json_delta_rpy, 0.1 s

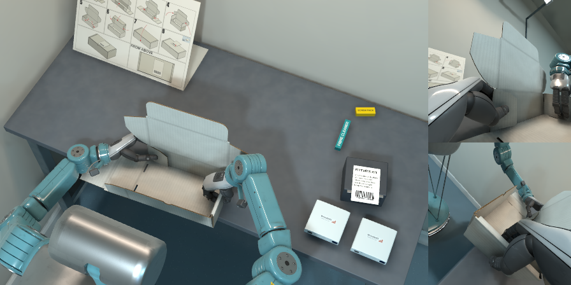R 550 2 830, 3 -13 -99, -19 97 -14, 17, tips 16 32 123, 21 64 124, 4 64 124. L 573 240 838, 23 -89 -39, -83 3 -55, 0, tips 23 -46 120, 20 -62 126, 4 -53 123. Base. Camera -143 -414 2454, 44 28 -85, 51 -86 -1

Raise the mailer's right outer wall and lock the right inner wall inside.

{"right": {"position": {"x": 0.0, "y": 0.0, "z": 0.8}, "rotation": {"roll": 2.0, "pitch": 0.2, "yaw": 0.0}, "grip": 0.00, "thumb": {"thumb_x": -0.3, "thumb_y": 1.6, "thumb_z": 0.0}, "middle": {"middle_x": -0.3, "middle_y": -1.1, "middle_z": -0.4}}}
